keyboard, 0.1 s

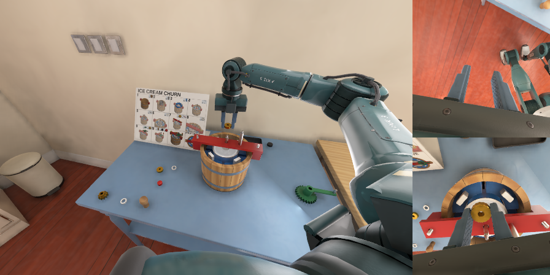R 87 330 490, 0 100 0, 100 0 -9, 28. L -444 231 114, 0 100 0, 100 0 -5, 34. Base. Head -23 39. Camera 562, 0 63 78, 100 0 0

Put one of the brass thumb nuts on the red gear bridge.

R> a26 r5 s6 q7 x11
